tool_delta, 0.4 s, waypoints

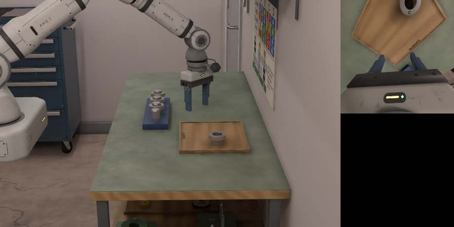R 78 602 1808, -1 100 0, -70 0 -71, 72. Base. Camera 703, -1 33 94, 100 2 0

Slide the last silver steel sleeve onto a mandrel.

R625545522500501500500 B500500500
